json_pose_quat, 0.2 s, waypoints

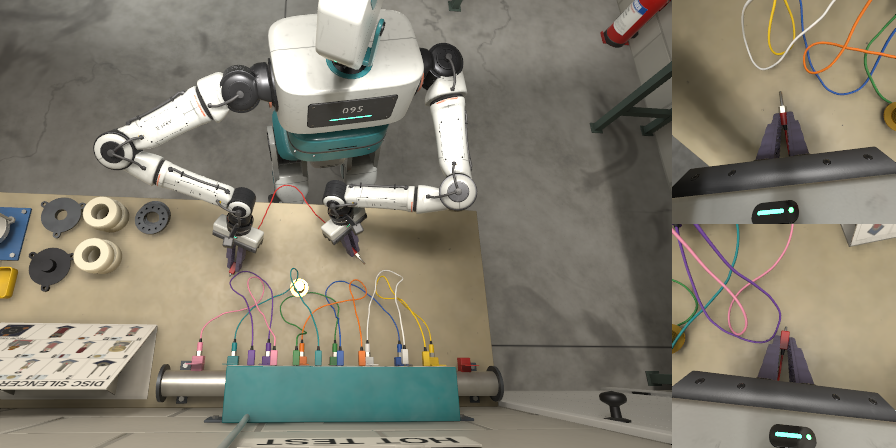R 354 -345 17, 38 -24 -89, -56 -83 -1, 15. L 367 11 16, 37 22 -90, 51 -86 0, 12. Base. Camera 654 -210 1214, -30 15 -94, 19 98 9
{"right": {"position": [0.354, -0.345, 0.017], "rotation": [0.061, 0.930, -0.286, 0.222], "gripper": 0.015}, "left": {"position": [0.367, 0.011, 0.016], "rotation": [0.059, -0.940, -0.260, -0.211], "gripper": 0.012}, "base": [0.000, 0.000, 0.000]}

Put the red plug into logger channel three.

{"right": {"position": [0.354, -0.345, 0.032], "rotation": [0.063, 0.931, -0.286, 0.219], "gripper": 0.012}, "left": {"position": [0.367, 0.011, 0.031], "rotation": [0.060, -0.941, -0.258, -0.210], "gripper": 0.010}}
